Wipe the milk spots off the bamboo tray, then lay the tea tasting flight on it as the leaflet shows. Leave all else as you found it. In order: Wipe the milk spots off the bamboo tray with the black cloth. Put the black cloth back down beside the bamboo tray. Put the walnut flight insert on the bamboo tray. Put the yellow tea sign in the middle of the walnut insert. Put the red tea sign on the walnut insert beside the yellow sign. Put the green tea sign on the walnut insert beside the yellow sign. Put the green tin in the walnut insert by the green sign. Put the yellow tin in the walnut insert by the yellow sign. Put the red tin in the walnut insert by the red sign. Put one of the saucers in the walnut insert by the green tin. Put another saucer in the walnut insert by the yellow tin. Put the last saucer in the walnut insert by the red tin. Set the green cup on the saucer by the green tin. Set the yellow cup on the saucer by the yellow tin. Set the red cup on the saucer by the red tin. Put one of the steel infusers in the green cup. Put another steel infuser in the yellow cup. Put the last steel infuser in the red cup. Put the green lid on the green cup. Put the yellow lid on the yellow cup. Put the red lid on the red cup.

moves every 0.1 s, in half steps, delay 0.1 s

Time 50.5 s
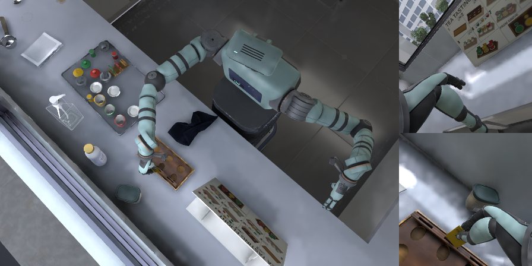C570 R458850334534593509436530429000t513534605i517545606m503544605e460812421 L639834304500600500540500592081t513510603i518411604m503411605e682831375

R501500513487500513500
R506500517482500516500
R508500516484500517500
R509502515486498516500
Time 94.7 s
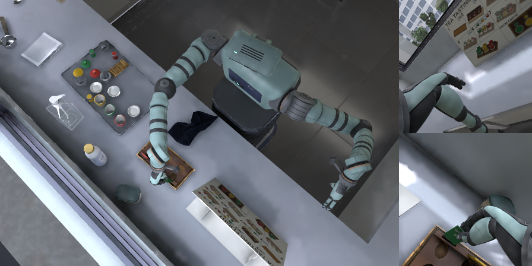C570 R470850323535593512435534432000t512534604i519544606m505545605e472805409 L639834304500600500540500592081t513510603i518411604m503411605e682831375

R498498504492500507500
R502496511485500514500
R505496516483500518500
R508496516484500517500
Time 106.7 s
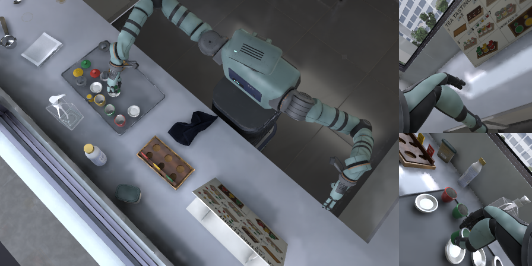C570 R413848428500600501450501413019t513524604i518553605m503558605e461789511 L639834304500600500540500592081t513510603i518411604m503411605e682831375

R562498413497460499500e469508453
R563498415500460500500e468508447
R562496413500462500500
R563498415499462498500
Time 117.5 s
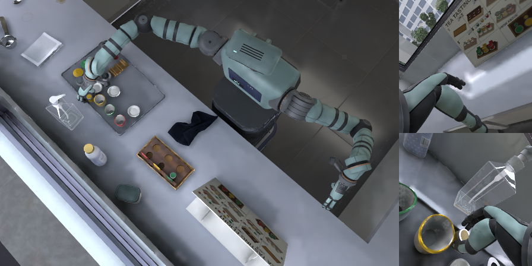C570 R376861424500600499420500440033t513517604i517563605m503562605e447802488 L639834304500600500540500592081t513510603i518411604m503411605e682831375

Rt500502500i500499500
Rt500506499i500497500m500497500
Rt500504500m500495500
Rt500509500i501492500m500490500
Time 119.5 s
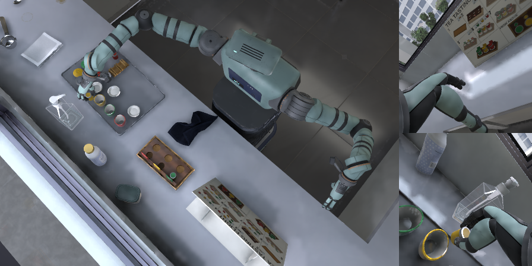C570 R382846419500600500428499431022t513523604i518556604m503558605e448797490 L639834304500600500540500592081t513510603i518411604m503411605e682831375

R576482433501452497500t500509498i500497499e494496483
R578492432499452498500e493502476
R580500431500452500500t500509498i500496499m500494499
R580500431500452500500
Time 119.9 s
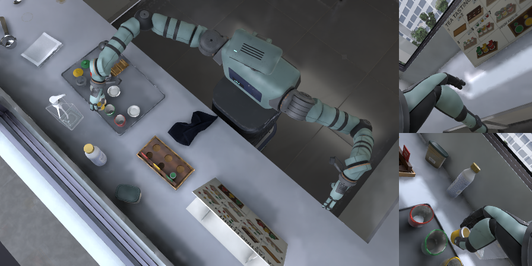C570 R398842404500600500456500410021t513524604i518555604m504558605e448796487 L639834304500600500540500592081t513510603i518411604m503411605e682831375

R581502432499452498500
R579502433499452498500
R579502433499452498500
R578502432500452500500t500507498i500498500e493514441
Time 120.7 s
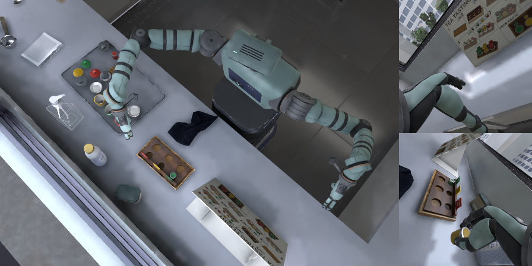C570 R433844374499600500527500404021t513523604i518555605m503558606e444802466 L639834304500600500540500592081t513510603i518411604m503411605e682831375

R577500434500452500500
R577502434500454500500t500508498
R577504434500454500500i499498499m501494498
R575510438498456501500t500510497i499497499e535510407
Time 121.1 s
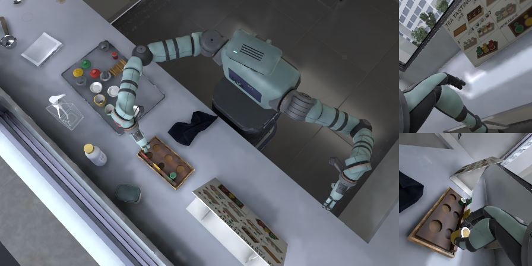C570 R450845359500600500559500420021t513523604i518555605m503558605e447806447 L639834304500600500540500592081t513510603i518411604m503411605e682831375

R570518441498458501500
R553530456500468500500
R534538475500480500500
R515534491
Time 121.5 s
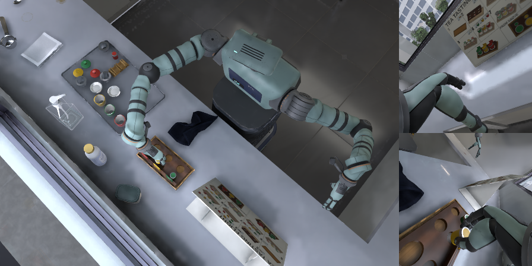C570 R465850346500600501581501441020t513524604i518555605m504558605e455810429 L639834304500600500540500592081t513510603i518411604m503411605e682831375

R504524500498498501500t500507498i500498500
Rt500506499i500499500m500495499
R499500503
hold
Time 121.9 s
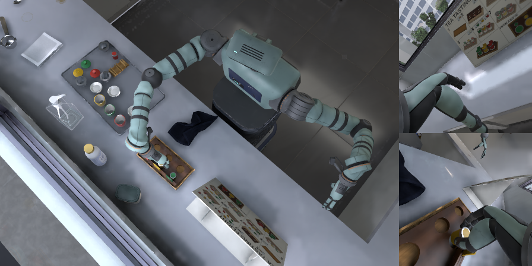C570 R467856344500600500583501445021t513523604i518555605m503558605e457813426 L639834304500600500540500592081t513510603i518411604m503411605e682831375

hold
hold
hold
R499496505
hold
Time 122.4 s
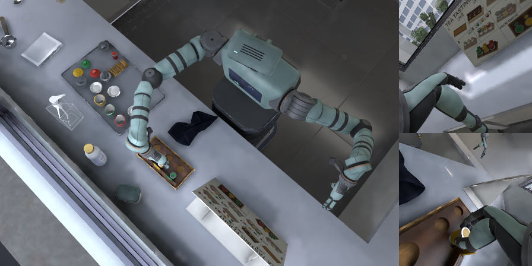C570 R466856344499600500583501445021t513523604i518555605m503558606e457813426 L639834304500600500540500592081t513510603i518411604m503411605e682831375

hold
R500498504
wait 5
R499498503497500499500
R497500502491500501500
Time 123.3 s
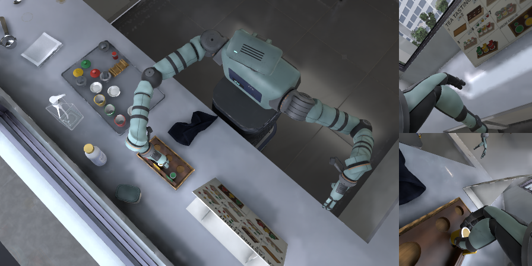C570 R466856344499600500583501445021t513523604i518555605m503558606e457813427 L639834304500600500540500592081t513510603i518411604m503411605e682831375

R497502502491500501500
R498506501
R498508501497500499500
R499508503
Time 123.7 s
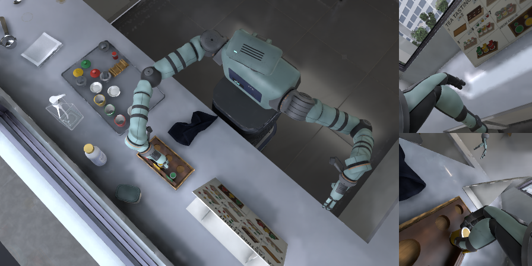C570 R466857344499600496583498445021t513523604i518555605m503558606e456815428 L639834304500600500540500592081t513510603i518411604m503411605e682831375

R500508504
R500508504
R501508502
R501506502
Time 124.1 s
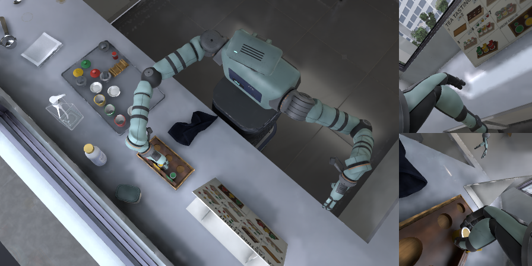C570 R466859344499600495583498445021t513523604i518555605m503558606e456816428 L639834304500600500540500592081t513510603i518411604m503411605e682831375

R499502503498500501500
hold
hold
Rt499504499i500499500m500497499
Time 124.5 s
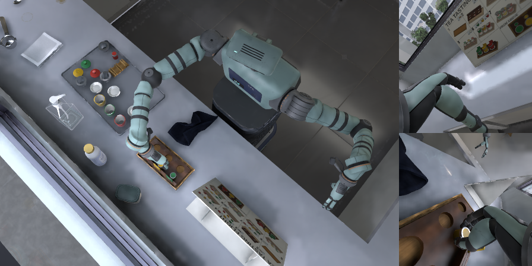C570 R466861344499600494583498445021t513523604i518555605m503558606e456817429 L639834304500600500540500592081t513510603i518411604m503411605e682831375

R500496504t500501500i500499500m500499500
Rt500499500i500501500m500501500
R499492503t500498500i500502500m500502500
R501482502t500498500i500503500m500503500
R502470503t500497500i500503500m500503500
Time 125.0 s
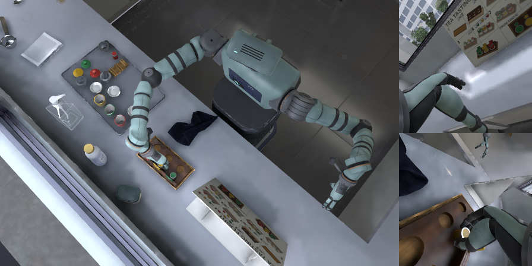C570 R466860344499600494583498445023t513522605i518556605m503559606e456817429 L639834304500600500540500592081t513510603i518411604m503411605e682831375

R500464504t500492500i500508500m500507500
R496462509500502500500t500491500i500509500
R488470531500512500500m500505499e479478534
R476480557501522497500
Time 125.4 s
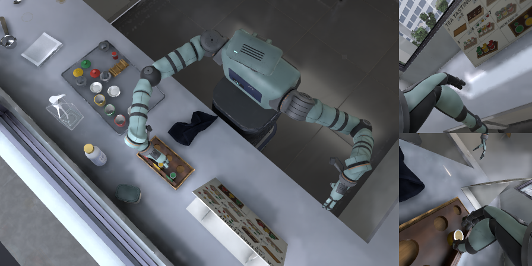C570 R465853344499600494583498444037t513515605i518563605m503565606e455814429 L639834304500600500540500592081t513510603i518411604m503411605e682831375

R464486580501530497500
R457492594501536497500t500501500i500499500m500499500
R456496601501540497500t500501500i500499500
R456496601501540497500
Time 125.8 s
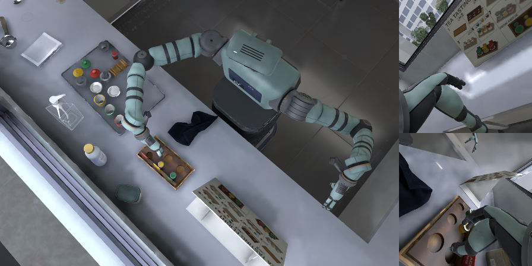C570 R459851357498600495572498430043t513512605i518567605m503568605e446810450 L639834304500600500540500592081t513510603i518411604m503411605e682831375

R455496600501540497500
R455496600501540497500e504468610
R455496600502540499500
R455494600503540498500
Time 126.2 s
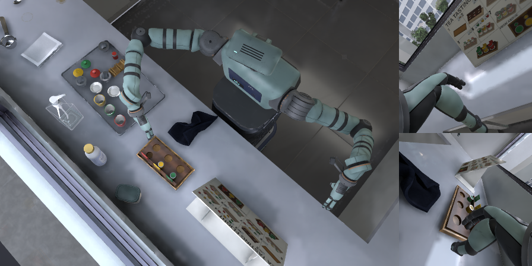C570 R448850381498600495544496410041t513513605i518566605m503566605e444805476 L639834304500600500540500592081t513510603i518411604m503411605e682831375

R455496600502540496500
R454496598501540497500
R454496598502540499500
R457494599502540499500
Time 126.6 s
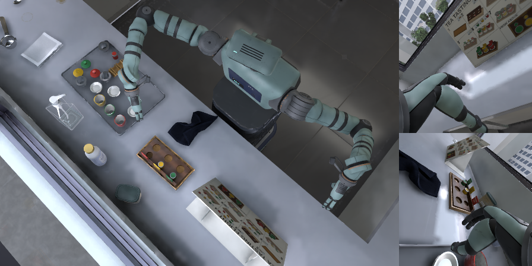C570 R438850403498600496514497401041t513513605i518566605m503566605e451797497 L639834304500600500540500592081t513510603i518411604m503411605e682831375

R457494599502538499500
R456496597502538499500
R456496597502540499500
R457494599502540499500
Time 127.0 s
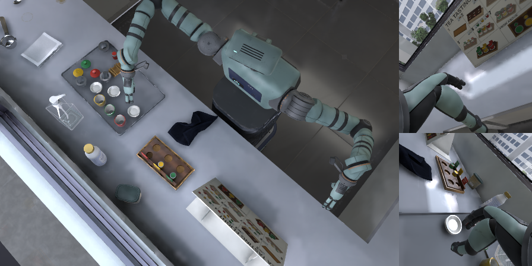C570 R430849421498600497487497401041t513513605i518566605m503566605e462788512 L639834304500600500540500592081t513510603i518411604m503411605e682831375

R455496600502540499500
R454496598502540499500
R457494599502540499500
R457494599502540499500e534484521
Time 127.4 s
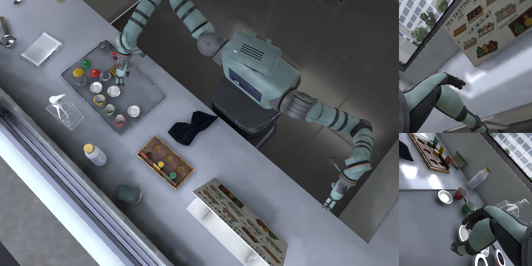C570 R420849443498600498458498409041t513513605i518566605m503566605e473780520 L639834304500600500540500592081t513510603i518411604m503411605e682831375

R457496599502540499500
R456496597502540499500
R456496597502540499500
R458494596502538499500
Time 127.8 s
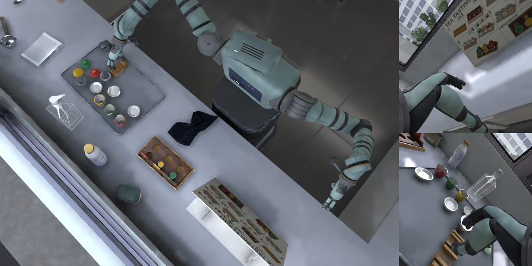C570 R410848464499600499432499426041t513513605i518566605m503566605e479777523 L639834304500600500540500592081t513510603i518411604m503411605e682831375

R463496586502534499500
R469496573500530500500
R477496551501522502500
R486496532503512501500
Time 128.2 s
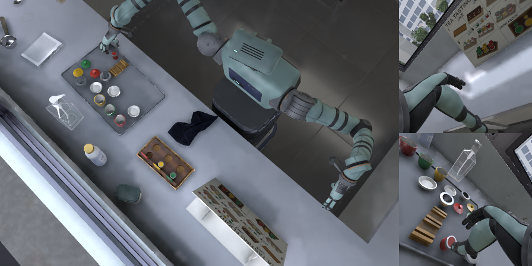C570 R400848485501600499414500450041t513513605i518566605m503566605e482776524 L639834304500600500540500592081t513510603i518411604m503411605e682831375

R495496515
R500498504500502500500
hold
hold
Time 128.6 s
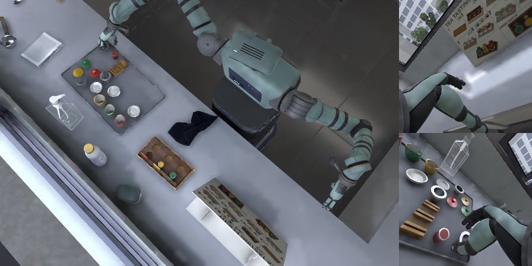C570 R398848490500600500411500455041t513513605i518566605m503566605e481776524 L638834304500600500540500592081t513510603i518411604m503411605e682831375

R501496502
hold
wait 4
R503498498
hold
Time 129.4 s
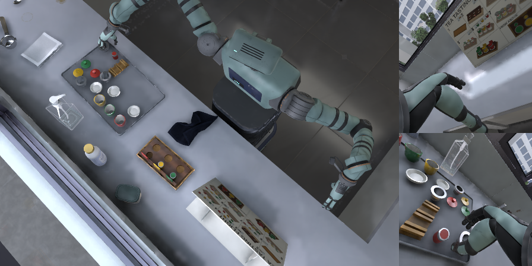C570 R398848490500600500411500455041t513513605i518566605m503566605e481775524 L639834304500600500540500592081t513510603i518411604m503411605e682831375

hold
hold
R505506492
R510516485
R512526481
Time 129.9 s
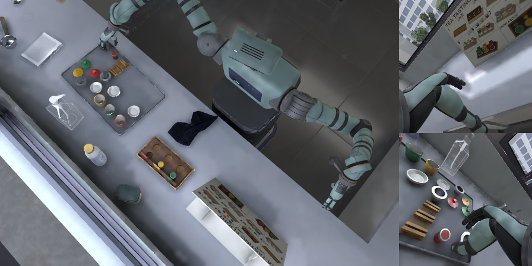C570 R399849489500600500411500455041t513513605i518566605m503566605e481775523 L639833304500600500540500592081t513510603i518411604m503411605e682831375

R512532481
R509534488
R504534495t500503500i500498500m500497500
R502526499501500502500t500505500i500495500m500495500
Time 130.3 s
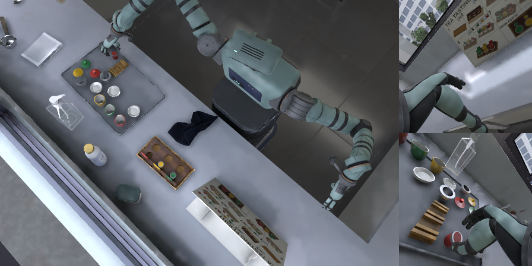C570 R401856485500600500411500455041t513513605i518566605m503566605e479775522 L639834304500600500540500592081t513510603i518411604m503411605e682831375

R501518502
R503508501i500498500m500499500
Ri500499500m500499500
Rt500503499i500499500
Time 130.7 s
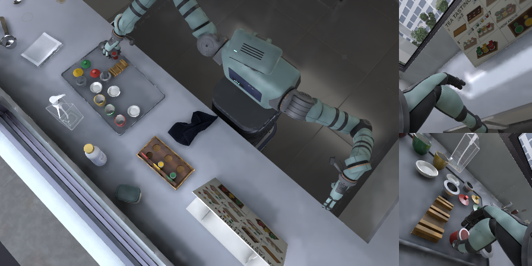C570 R401861484500600500411500455032t513517605i518562605m503562605e477776521 L639834304500600500540500592081t513510603i518411604m503411605e682831375

Rt500507499i500496500m500497500
Rt500504500m500495500
Rt500508500i500492500m500490500
Rt500499500i500501500m501500500
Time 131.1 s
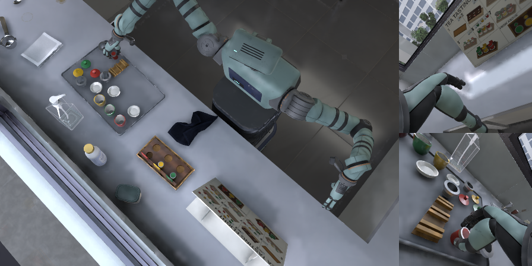C570 R401861484500600500411500455025t513522604i518559605m503560605e477776521 L639834304500600500540500592081t513510603i518411604m503411605e682831375

Rt500504499i500499500m501500499
Rt500508498i500498499m501500499
Rt500509498i500496499m500498499
Rt500509498i500494499m500495499
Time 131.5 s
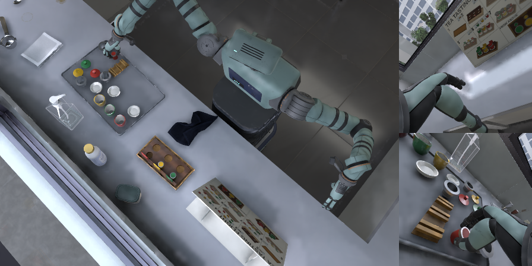C570 R401861484500600501411500455023t513523604i518557605m504559605e477776521 L639834304500600500540500592081t513510603i518411604m503411605e682831375

Rt500505499i500497500
hold
hold
R502482499m500496499
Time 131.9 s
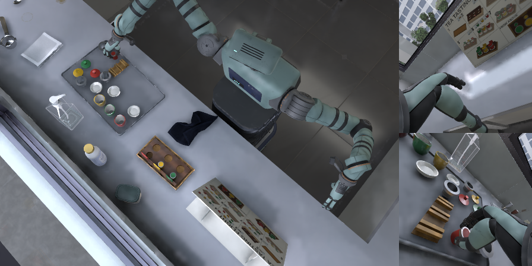C570 R401861484500600500411500455021t513524604i518555605m504559605e477776521 L639834304500600500540500592081t513510603i518411604m503411605e682831375

R503466493500496500500
R514458473500488500500
R524458450500478500500
R531470427500468500500
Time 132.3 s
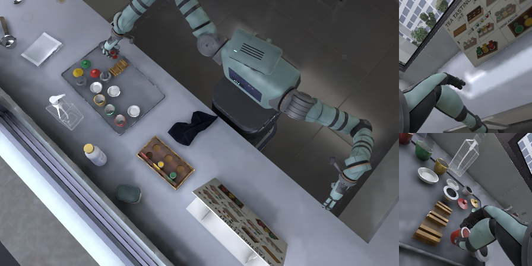C570 R401856483500600501412500453021t513523604i518555605m503559605e479775521 L638833304500600500540500592081t513510603i518411604m503411605e682831375

R538486412498460501500t501507498i499497499
R539494406499458498500t501509498i499496499m500495499
R539494406499460498500
R539494406497460499500t500510497i500495498m500494498
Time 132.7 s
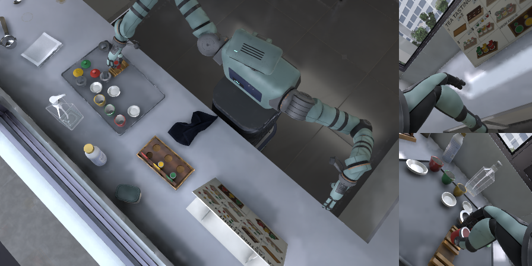C570 R409852463500600501429500429021t514524604i518555605m503559605e477777521 L639834304500600500540500592081t513510603i518411604m503411605e682831375

R542494407497458499500t500508498i500495499
R542494407500458500500t500509498
R539494406500460500500t500508498i500496499
R539494406497460499500t499506499i500498500m501496499
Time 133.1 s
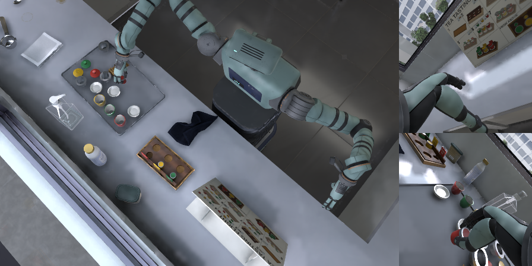C570 R417851445500600500451500413020t514524604i518555605m503558605e470782518 L639834304500600500540500592081t513510603i518411604m503411605e682831375

R539496406497460499500i500498499
R538496409500460500500
R540494408500458500500t500507498
R540494408497458499500
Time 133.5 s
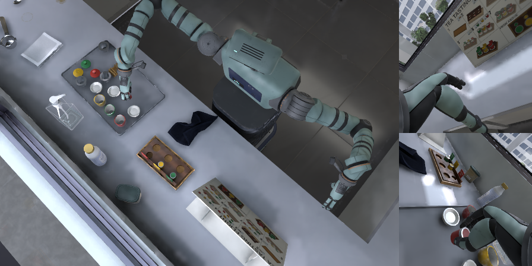C570 R425850424500600500480500402021t513523604i518555605m504558605e459791509 L639834304500600500540500592081t513510603i518411604m503411605e682831375

R540494408497460499500
R540494408500460500500e458536415
R540494408500460500500t500509498i500497500m500495499
R539494406498460501500t500510497i499496499m500494498
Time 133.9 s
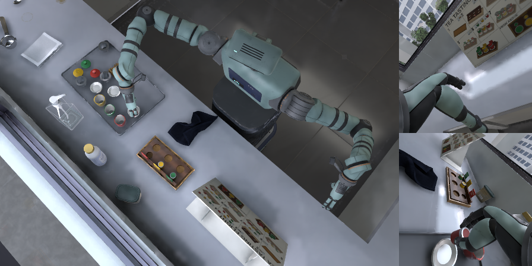C570 R435850401500600500515500401021t513523604i518555605m504558605e449800493 L639834304500600500540500592081t513510603i518411604m503411605e682831375

R540494408498460501500
R540494408498460501500
R538494409498460501500i500496499
R539496411498460501500
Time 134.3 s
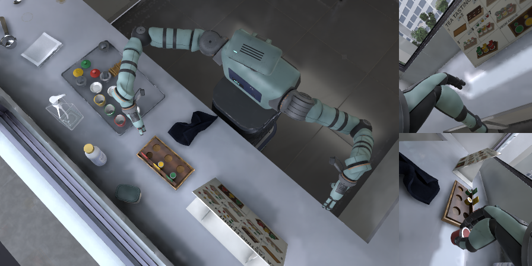C570 R443849380500600500545500411020t513524604i517554605m503558605e444807471 L639834304500600500540500592081t513510603i518411604m503411605e682831375

R539500413498462501500
R533510426498468501500
R525518445498476501500
R513522471498488501500
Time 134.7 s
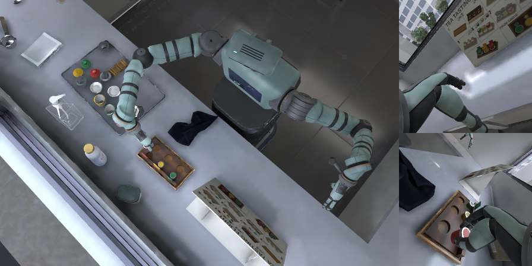C570 R450850363500600500566500425020t513524604i518554605m503558605e447812447 L639834304500600500540500592081t513510603i518411604m503411605e682831375

R504520491498496501500e507506481
R501510502t500508498i500498499
Rt500506499i500499500m500495499
R499498503
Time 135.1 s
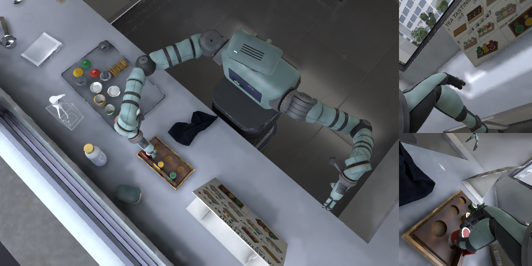C570 R453855356500600500573500432020t513524604i518554605m503558605e449813442 L639834304500600500540500592081t513510603i518411604m503411605e682831375

hold
hold
hold
hold
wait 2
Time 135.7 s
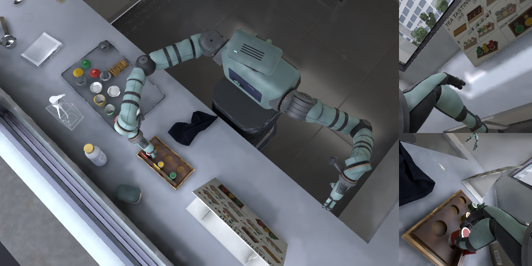C570 R453855356500600499573500431021t513523604i518555605m503558606e449814442 L639834304500600500540500592081t513510603i518411604m503411605e682831375

hold
R499498505
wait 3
R499498503
R497502502496500500500
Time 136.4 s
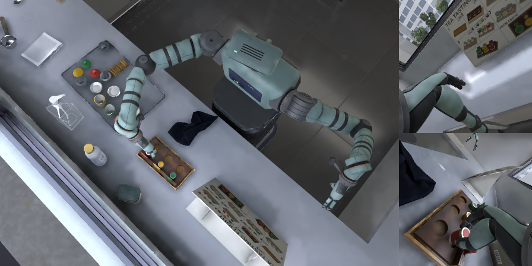C570 R453855357500600499573500431021t513523604i518555605m503558606e449814442 L639834304500600500540500592081t513510603i518411604m503411605e682831375

R497506502492500502500
R498508504
R498508504
R498508501498500501500
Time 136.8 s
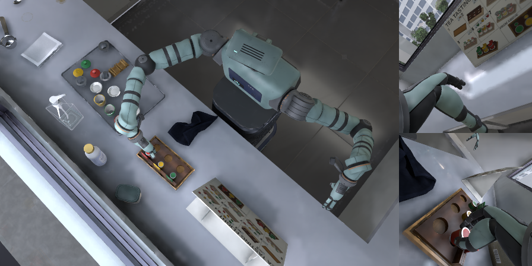C570 R452857357499600496573498431021t513523604i518555605m503558606e448815443 L639834304500600500540500592081t513510603i518411604m503411605e682831375

R499508503
R499510503
R499512503t500508498i500498499m501494498
R499512503i499496499
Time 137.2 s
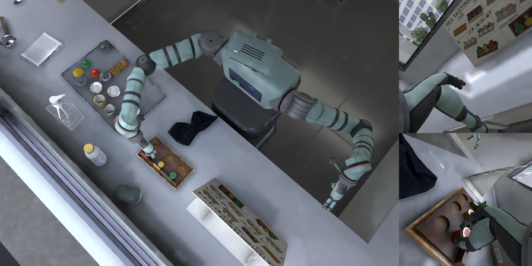C570 R452859356498600495573498431020t513524604i518554605m503558606e449816444 L639834304500600500540500592081t513510603i518411604m503411605e682831375

R500506504t500506499i500498500
R500500504
Rm500495498
hold
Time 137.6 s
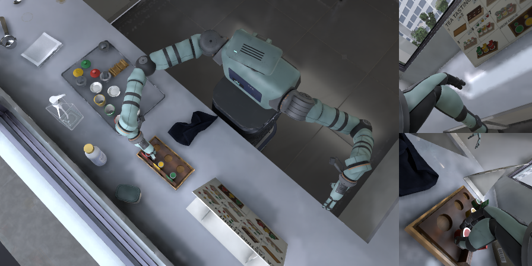C570 R452861356499600495573498431019t513524604i518553605m503558606e449818444 L639834304500600500540500592081t513510603i518411604m503411605e682831375

hold
R499496503t500503499i500500499m500497499
Rt499500500i499500500m500500501
R499494503t500499500i500501500m500501500
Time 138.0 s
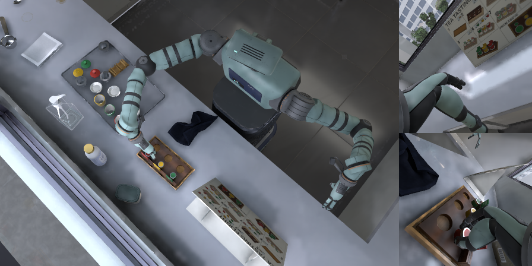C570 R452861356498600495573498431019t513524604i518553605m503558605e449818444 L639834304500600500540500592081t513510603i518411604m503411605e682831375

R500492504t500498500i500502500m500502500
R500482504t500498500i500503500m500502500
R501472502t500497500i500503500m500503500
R501464502t500491500i500510501m500508500
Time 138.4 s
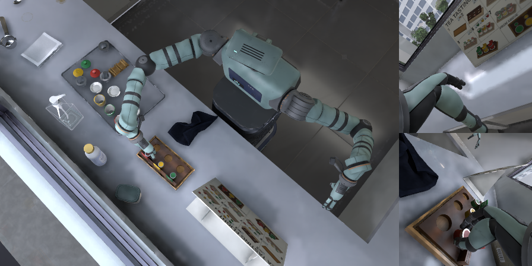C570 R452859357498600495573498431023t513522605i518555605m503560606e448817444 L639834304500600500540500592081t513510603i518411604m503411605e682831375

R499462505t500497500i500504501m500501500
R493468519499510498500t500493500i500508500m500505499
R484478535499522498500t500490500i500510500m500508500
R473486556502534499500t500485500i500515500m500514500
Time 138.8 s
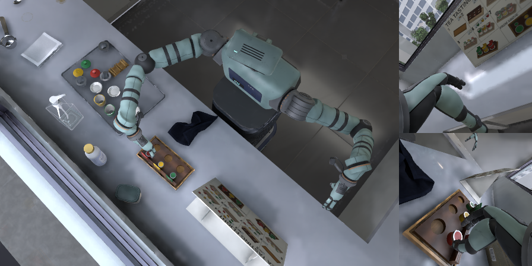C570 R451852358499600495570498429034t513517605i518562606m503565606e448813446 L639834304500600500540500592081t513510603i518411604m503411605e682831375

R468492571501544497500t500486500i500514500m501513500
R465496577501548497500m501507500
R462496579501550497500e496470594
R462498579501550497500
